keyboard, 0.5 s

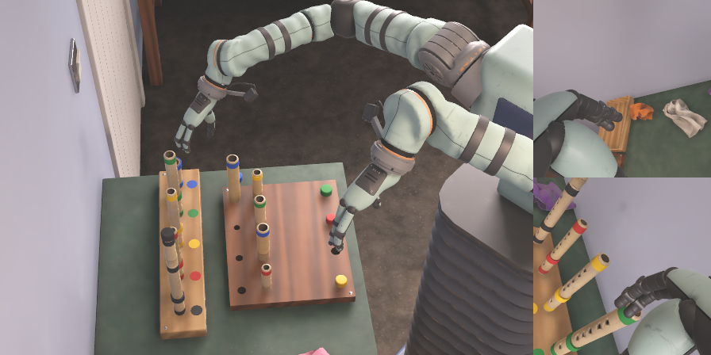R -163 1425 1296, -5 100 -3, -74 -6 -67, 56, tips 13 5 105, 20 74 105, 5 74 105. L 128 1071 803, 0 100 0, 69 0 73, 81, tips 13 10 103, 18 -89 104, 3 -90 105. Base. Camera 1668, -1 77 64, 100 1 0

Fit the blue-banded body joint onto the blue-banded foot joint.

R> d64 f67 w25 i1 q2 l1 L> d1 w1
